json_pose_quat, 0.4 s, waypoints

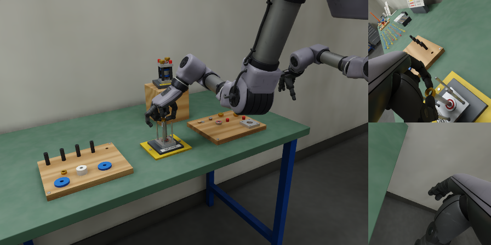R 612 -204 945, 4 -22 -97, 99 -12 7, 96, tips 15 -12 123, 26 105 124, 5 106 125, -16 106 122, -40 102 103. L 448 433 957, 0 0 -100, -1 -100 0, 5, tips 15 -32 108, 22 -58 110, 5 -45 63, -16 -99 112, -28 -40 51. Base. Camera -494 620 1365, 88 -25 -40, -28 -96 -3
{"right": {"position": [0.612, -0.204, 0.945], "rotation": [0.097, 0.745, 0.657, -0.056], "gripper": 0.096, "thumb": [0.015, -0.012, 0.123], "index": [0.026, 0.105, 0.124], "middle": [0.005, 0.106, 0.125], "ring": [-0.016, 0.106, 0.122], "little": [-0.040, 0.102, 0.103]}, "left": {"position": [0.448, 0.433, 0.957], "rotation": [0.002, -1.000, 0.003, -0.001], "gripper": 0.005, "thumb": [0.015, -0.032, 0.108], "index": [0.022, -0.058, 0.110], "middle": [0.005, -0.045, 0.063], "ring": [-0.016, -0.099, 0.112], "little": [-0.028, -0.040, 0.051]}, "base": [0.000, 0.000, 0.000]}

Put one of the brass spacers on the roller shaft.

{"left": {"position": [0.448, 0.433, 0.948], "gripper": 0.000, "thumb": [0.017, -0.039, 0.106], "index": [0.021, -0.050, 0.106], "ring": [-0.016, -0.098, 0.112]}}
